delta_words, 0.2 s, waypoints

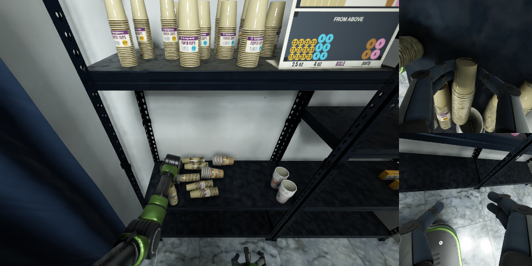R 218 842 190, 32 74 59, 94 -32 -10, 81, tips 0 -50 145, 12 48 147, -12 48 147. L -145 823 583, 0 100 -3, -10 3 99, 34, tips 0 26 145, 12 -24 146, -12 -26 147. Base. Head 0 38. Camera 1437, 0 62 79, 100 0 0

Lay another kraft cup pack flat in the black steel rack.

R right 0 open 1t500500500i500500500m500500500 L up 21 away 1 tipaway 0 close 15t500486496i500512497m500513497
